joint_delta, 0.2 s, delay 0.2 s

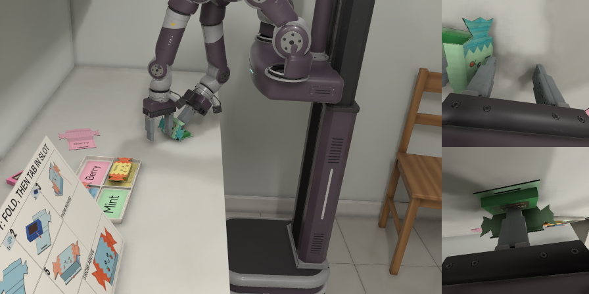R joints -41 50 34 109 0 -60 1, 376 82 34, 55 47 -69, -64 76 1, 0. L joints -9 39 39 84 0 17 -41, 435 132 25, 0 0 -100, 77 64 0, 59. Torso joints 713. Base. Camera 310 1531 712, -5 -89 -46, -100 2 7

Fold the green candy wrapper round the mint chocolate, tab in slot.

R501508499493499511500500 L498492500506507504495501 T499 B500500500
